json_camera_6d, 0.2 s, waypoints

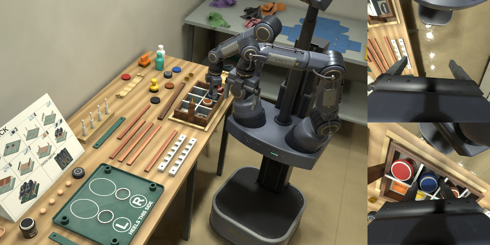R 148 -148 1948, -5 77 63, 18 63 -76, 57. L 218 -83 1479, -5 78 63, 81 40 -43, 110. Base. Camera 1175, 5 -78 -63
{"right": {"position": [0.148, -0.148, 1.948], "rotation": [0.983, -0.073, 0.167, 0.175, 0.630, -0.757], "gripper": 0.057}, "left": {"position": [0.218, -0.083, 1.479], "rotation": [0.588, -0.488, 0.646, 0.808, 0.400, -0.433], "gripper": 0.110}, "base": [0.000, 0.000, 0.000]}

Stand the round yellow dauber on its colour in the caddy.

{"right": {"position": [0.148, -0.149, 1.948], "rotation": [0.983, -0.072, 0.168, 0.175, 0.630, -0.756], "gripper": 0.057}, "left": {"position": [0.218, -0.083, 1.479], "rotation": [0.588, -0.487, 0.646, 0.808, 0.401, -0.433], "gripper": 0.110}, "base": [0.000, 0.000, 0.000]}
